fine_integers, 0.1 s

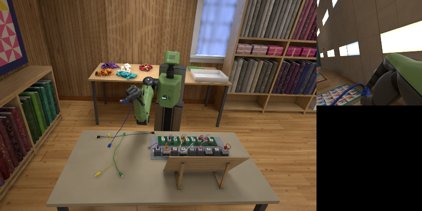R 698 -137 1349, 93 -34 -12, 30 55 78, 6, tips 16 31 124, 16 59 125, 7 45 63, -10 43 56. Base. Camera 1527 187 1801, -87 -16 -47, -21 98 6
69781,-13706,134877,10009,13818,4170,611,1568,3068,12431,1602,5866,12545,686,4491,6271,-993,4304,5607,0,0,0

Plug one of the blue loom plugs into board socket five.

69702,-13664,134870,10004,13822,4174,0,1704,4299,12105,1784,4666,12140,683,4498,6271,-990,4226,5571,1,0,2
